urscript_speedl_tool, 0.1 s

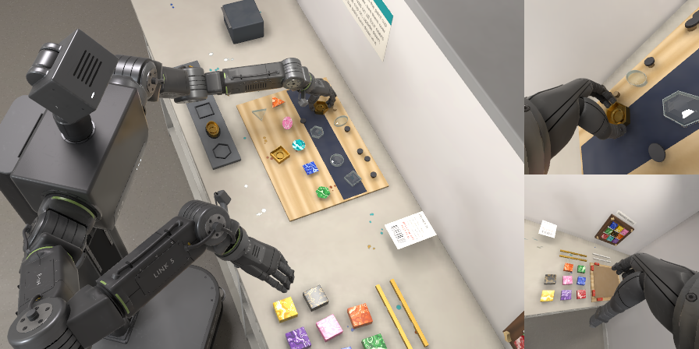R -15 1082 454, 0 100 0, 97 0 -24, 81, tips 13 -10 103, 18 89 104, 3 90 105, -11 90 102, -24 88 86. L 158 1505 1175, 0 100 0, -94 0 -33, 39, tips 13 -13 104, 20 -65 105, 5 -65 105, -8 -34 53, -18 -33 48. Base. Camera 1531, -1 85 52, 100 2 0

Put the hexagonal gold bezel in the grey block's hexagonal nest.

speedl(in_tool([0.000, 0.000, 0.000, 0.00, 0.00, 0.00]), a=5) # right
rq_move(0) # right
set_thumb([0.000, 0.000, 0.000]) # right
set_index([0.000, 0.000, 0.000]) # right
set_middle([0.000, 0.000, 0.000]) # right
set_ring([0.000, 0.000, 0.000]) # right
set_little([0.000, 0.000, 0.000]) # right
speedl(in_tool([0.000, -0.001, -0.030, 0.00, 0.00, 0.00]), a=5) # left
rq_move(180) # left
set_thumb([0.000, 0.000, 0.000]) # left
set_index([0.000, 0.000, 0.000]) # left
set_middle([0.000, 0.000, 0.000]) # left
set_ring([0.000, 0.000, -0.014]) # left
set_little([0.000, 0.000, 0.000]) # left
set_base([0.000, 0.000, 0.00])
